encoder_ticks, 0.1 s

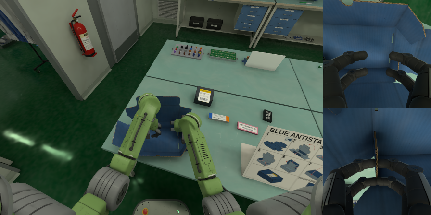R joints -13 -21 45 82 26 -93 -50, 533 -101 890, 46 7 -88, -3 100 6, 0, tips 19 -8 131, 18 6 132, -18 5 129, -18 -6 128. L joints -21 -18 71 54 49 -140 -17, 464 73 936, 1 10 -100, 0 100 10, 38, tips 18 29 135, 18 -25 133, -18 -25 133, -18 25 133. Torso joints 773. Base. Head 0 52. Camera 107 -1 1614, 62 0 -79, 0 -100 0
1896,1810,2561,2979,2339,987,1482,0,19,-8,131,18,6,132,-18,5,129,-18,-6,128,1806,1848,2855,2667,2600,452,1859,38,18,29,135,18,-25,133,-18,-25,133,-18,25,133,773,0,0,2048,2049,2636

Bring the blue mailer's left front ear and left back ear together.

1898,1813,2559,2968,2348,975,1485,0,19,12,113,18,-23,102,-18,-23,105,-18,21,106,1861,1792,2889,2720,2630,366,1854,44,19,30,131,18,-29,130,-18,-29,130,-18,29,130,770,0,0,2048,2050,2636
